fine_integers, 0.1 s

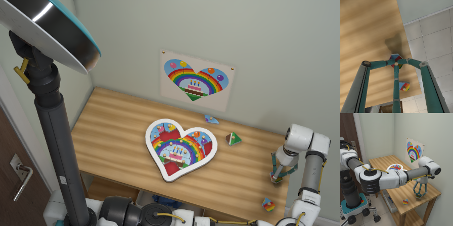R 456 -619 42, 0 0 -100, -82 -57 0, 8, tips 0 -11 198, 9 5 199, -8 5 199. Base. Camera -310 -299 1472, 56 9 -82, 19 -98 2
45614,-61917,4212,27818,-14551,-10,789,0,-1094,19842,915,524,19870,-810,506,19873,0,0,0

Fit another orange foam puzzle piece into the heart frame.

46167,-59313,6630,27847,-14492,-25,0,0,-396,19643,27,-16,19505,65,-19,19505,-1,-6,0
